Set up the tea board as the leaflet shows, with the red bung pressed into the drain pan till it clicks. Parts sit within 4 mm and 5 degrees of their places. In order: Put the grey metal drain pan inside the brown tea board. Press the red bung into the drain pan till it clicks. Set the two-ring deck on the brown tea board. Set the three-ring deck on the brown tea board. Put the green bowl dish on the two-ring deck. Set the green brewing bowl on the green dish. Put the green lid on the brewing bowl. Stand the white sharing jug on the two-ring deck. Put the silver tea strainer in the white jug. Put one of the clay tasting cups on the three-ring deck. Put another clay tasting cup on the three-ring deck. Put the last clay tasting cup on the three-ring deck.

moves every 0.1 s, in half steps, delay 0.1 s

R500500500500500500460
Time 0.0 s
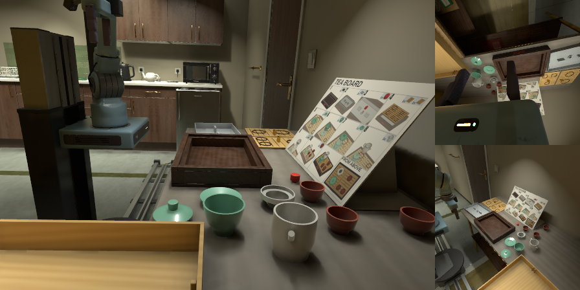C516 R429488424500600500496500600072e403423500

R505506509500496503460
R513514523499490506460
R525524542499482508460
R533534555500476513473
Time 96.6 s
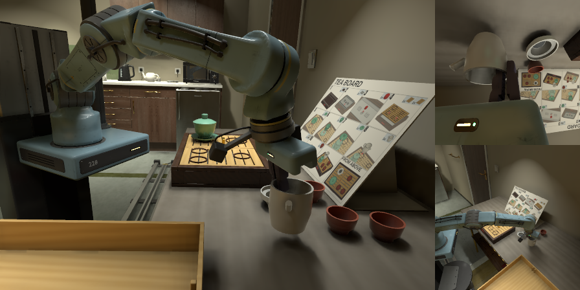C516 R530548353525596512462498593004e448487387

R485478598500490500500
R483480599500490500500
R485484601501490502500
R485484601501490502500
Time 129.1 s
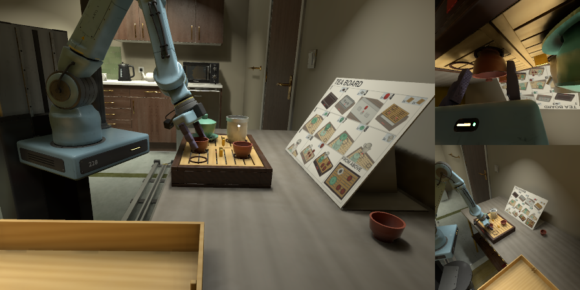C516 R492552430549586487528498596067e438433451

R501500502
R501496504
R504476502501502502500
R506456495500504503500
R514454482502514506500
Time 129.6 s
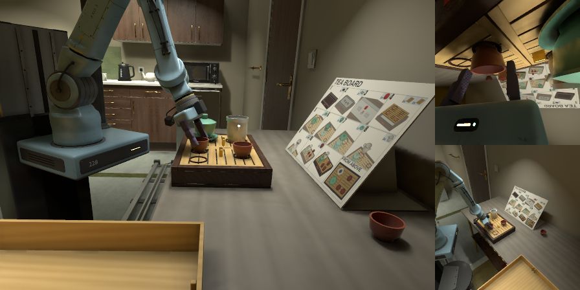C516 R493548431548587487529498596067e436432451

R522468470504526512500
R527482464507534515500
R529494465509538515500
R529498465509540515500
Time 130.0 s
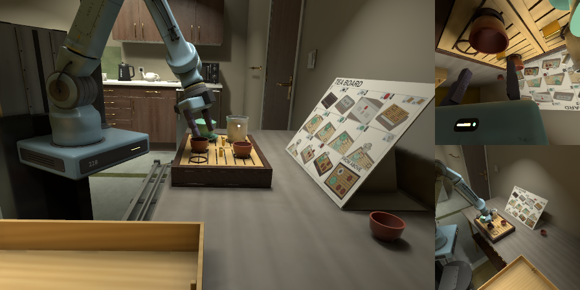C516 R498542424537591482548498588067e432430450

R527500464509542515500
R527502466511540514500
R527504464513540513500
R529504465514540512500
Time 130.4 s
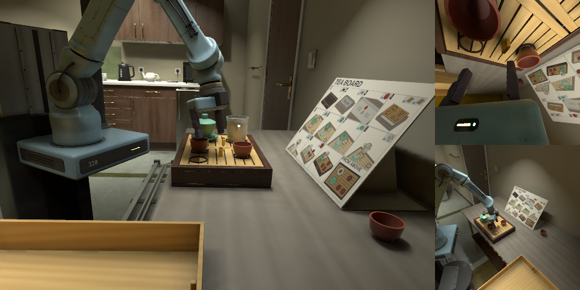C516 R504542417520596481573499568067e439434449

R530504467516540511500
R530504467516540511500
R529504465516540508500
R530504467518540506500
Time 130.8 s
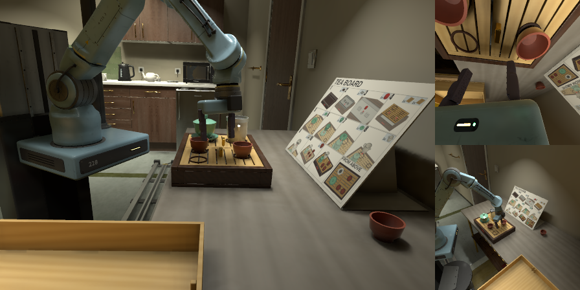C516 R510543409507599488591499542067e448441444

R528506468518538506500
R531506468516540505500e527538459
R531504468517540502500e522538460
R530504467518540501500
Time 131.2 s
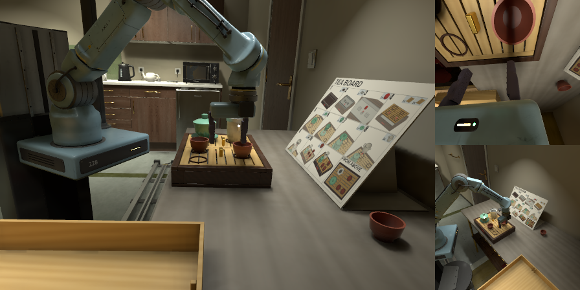C516 R517544402500600500599500512067e455449437

R532504470517538499500
R533504467519538498500
R533504467518540497500
R533504467516540495500
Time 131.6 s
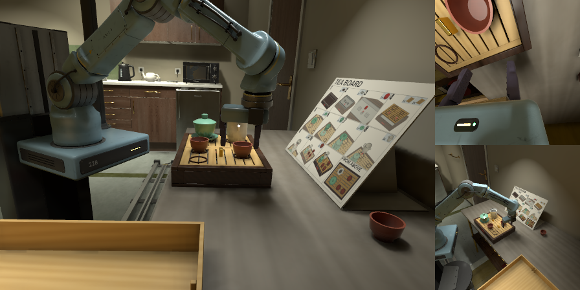C516 R524545395502599514598500482067e460458429

R534502469518540494500
R534504466518540494500
R535504467517540492500
R535504467515540491500
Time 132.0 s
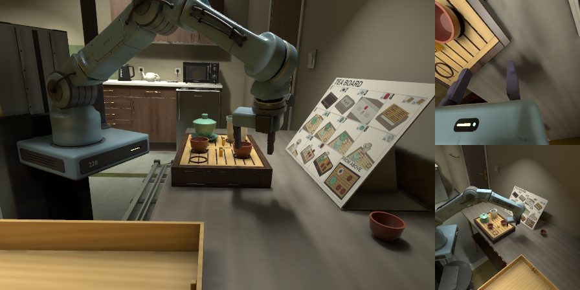C516 R532546388512596524588501453067e463467421

R535502467514540489500
R536502465515540486500
R536502465512540486500
R537502463511542484500
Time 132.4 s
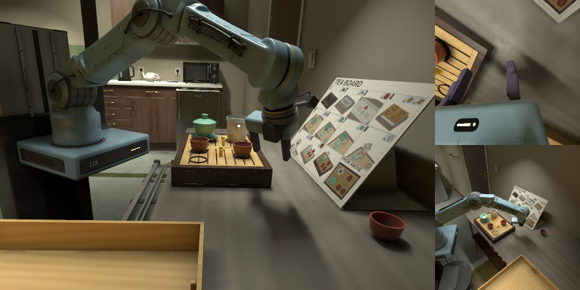C516 R540546381528592529570501429067e464474414

R539504465511540484500
R536502465508538484500
R535502463508540484500
R536500462506542482500
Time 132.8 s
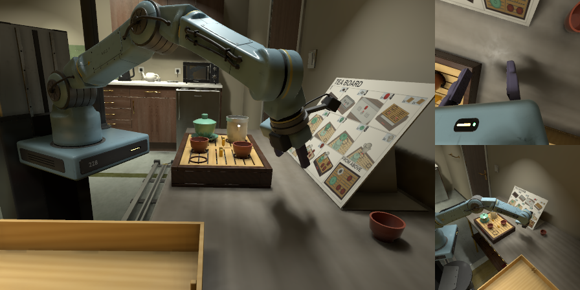C516 R548547373546586524545501411067e464479410

R538502461505542481500
R536502462504540482500
R535502460501540482500
R535500460500540480500
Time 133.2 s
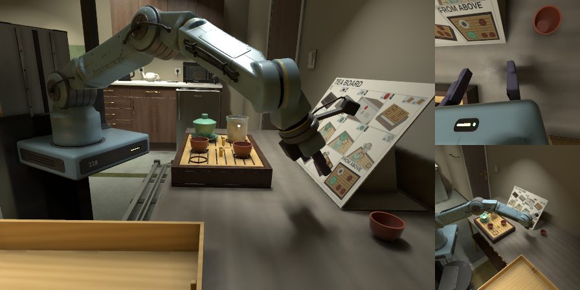C516 R556547364562578511516501401067e465482409

R535502460500542480500
R535504460498542481500
R535504460497540482500
R532504460494540482500
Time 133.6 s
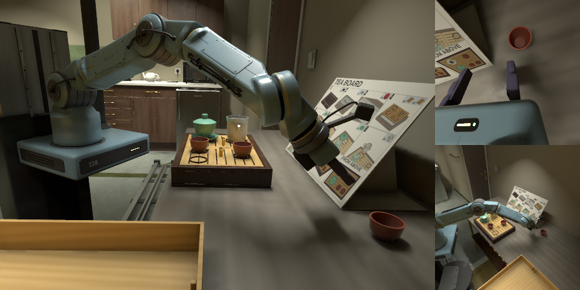C516 R564548356572568489484502401067e467486410

R531506461492540483500
R532506463491538485500
R529510462492538486500
R524512469492534486500
